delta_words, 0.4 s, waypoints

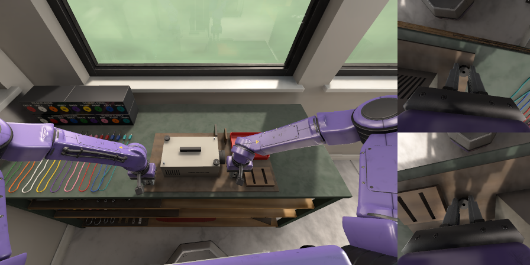R 160 699 317, 0 100 0, -100 0 -1, 23. L -217 700 286, 0 100 0, -100 0 0, 23. Base. Head -6 52. Camera 727, 0 78 62, 100 0 0

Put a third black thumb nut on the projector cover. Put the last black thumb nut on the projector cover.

R left 8 up 121 away 10 ccw 3 close 6 L right 4 up 110 away 3 ccw 23 close 6
